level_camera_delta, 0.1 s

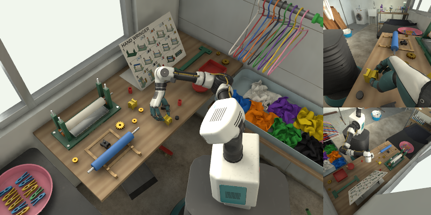R 18 1211 910, 42 82 -40, -69 0 -72, 27, tips 22 31 124, 22 72 128, 4 76 125, -13 77 122, -28 79 109. Base. Camera 1255, 0 78 62, 100 0 0

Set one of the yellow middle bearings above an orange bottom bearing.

R494464504502506499486t501506499i500494499m500499500r500500500l500500500 B500500500
